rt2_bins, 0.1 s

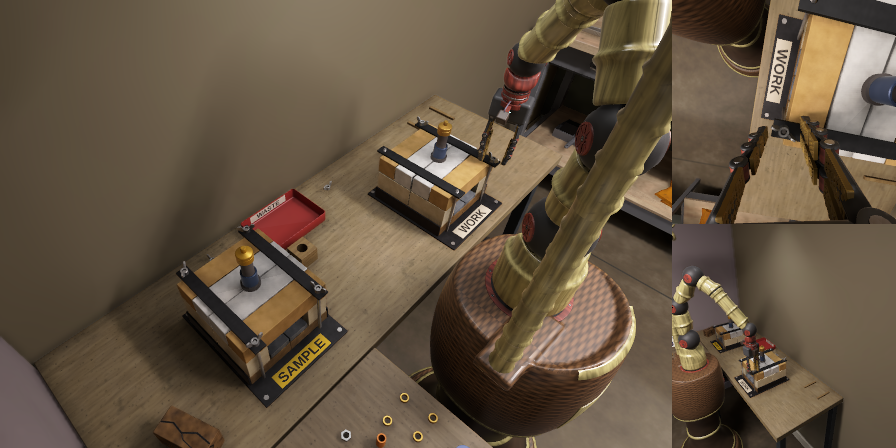R 330 -290 183, 1 0 -100, 95 32 1, 46. Base. Camera -110 685 981, 50 -45 -74, -67 -74 0

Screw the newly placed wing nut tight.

0 128 128 128 127 128 175 212 128 128 128
